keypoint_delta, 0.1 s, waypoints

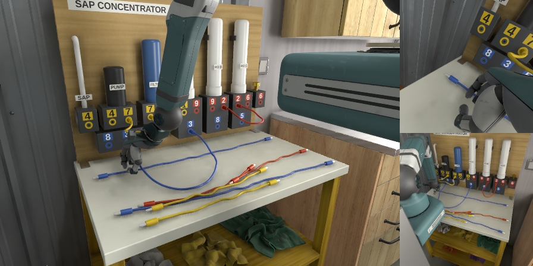R -217 365 719, -27 95 -14, -60 -5 80, 8, tips 17 31 106, 18 64 107, 7 43 74. Camera 404, 0 32 95, 100 -1 0

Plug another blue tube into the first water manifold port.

R483507535466487485470488498t500500500i500501500m500500500
